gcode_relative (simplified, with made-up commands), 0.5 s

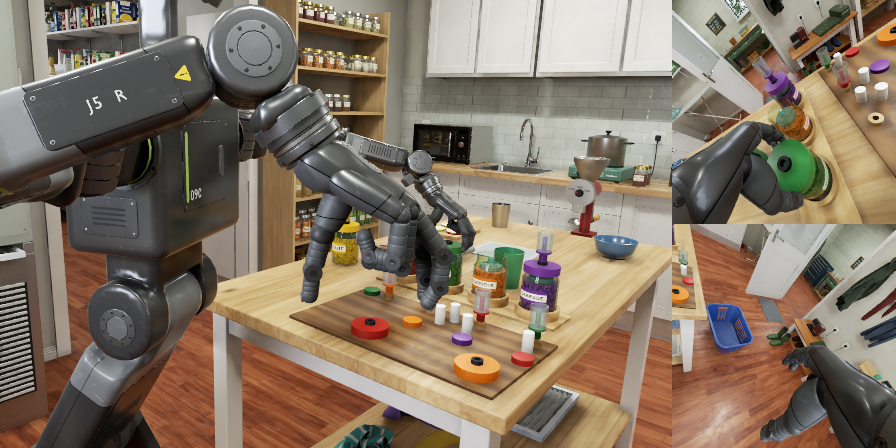R 413 -365 316, 0 0 -100, 97 26 0, 91, tips 15 -6 124, 24 100 125, 6 100 125, -10 41 66, -21 39 60. L 445 590 129, 1 -1 -100, -96 28 -1, 72, tips 14 -4 124, 24 -91 125, 6 -91 125, -10 -42 56, -22 -42 51. Base. Camera 497 -830 480, -24 95 -21, 97 25 3

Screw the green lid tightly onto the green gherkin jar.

T1 G91 G1 X0.0 Y0.1 Z0.0 A0.0 B0.0 C0.0 S91.1
T2 G91 G1 X0.9 Y0.7 Z-0.4 A0.1 B-0.5 C-12.2 S56.6
